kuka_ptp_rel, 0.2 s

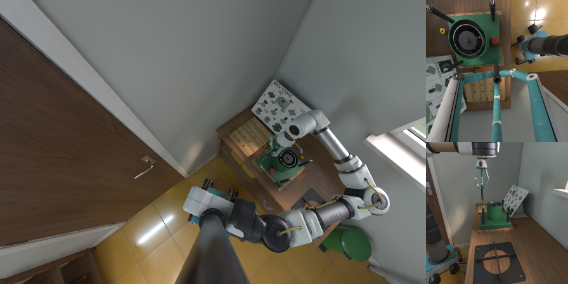R joints 88 56 -78 111 -87 100 119, 430 -198 291, -2 1 -100, -45 89 1, 12, tips 0 -13 198, 11 6 199, -11 6 198. Torso joints 438. Base. Camera 33 13 1138, 34 15 -93, 39 -92 -1

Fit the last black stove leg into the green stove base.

PTP_REL {A1 -3.17, A2 0.38, A3 -1.53, A4 0.39, A5 -3.15, A6 -3.24, A7 -0.33}
GRIP(0.1)
